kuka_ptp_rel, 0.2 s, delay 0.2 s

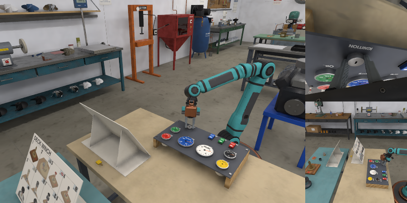R joints 30 -22 126 30 63 -70, 471 -120 925, 44 26 -86, -50 86 0, 32. Base. Camera 1383 393 1603, -67 -60 -44, -66 75 -1

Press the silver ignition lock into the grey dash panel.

PTP_REL {A1 -0.03, A2 0.02, A3 -0.06, A4 -0.02, A5 0.02, A6 0.06}
GRIP(43.3)
